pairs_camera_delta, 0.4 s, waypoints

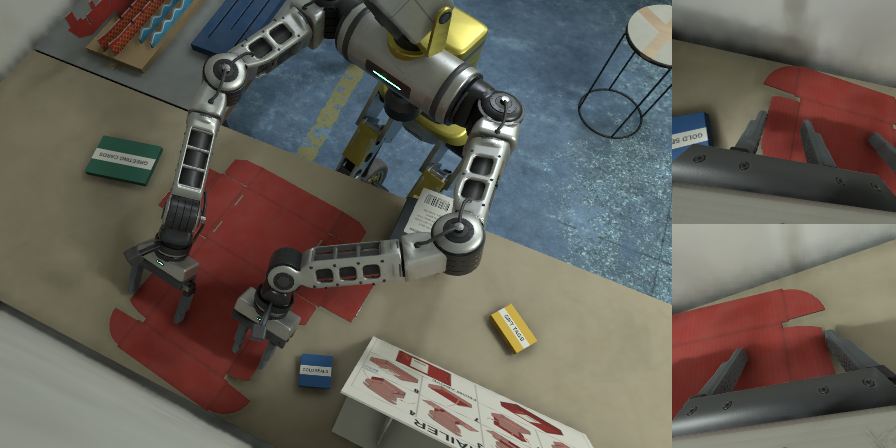R -364 157 1006, -37 84 40, -85 -48 22, 109. L -161 245 937, -37 80 47, -86 -49 16, 48. Base. Camera 990, -1 -43 -90

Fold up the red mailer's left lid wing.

R: position x=+1 y=+4 z=+8 rotation rx=+1.3 ry=-0.5 rz=+0.2 grip=+1 | L: position x=+5 y=+4 z=+2 rotation rx=+0.3 ry=-0.2 rz=+0.8 grip=-2
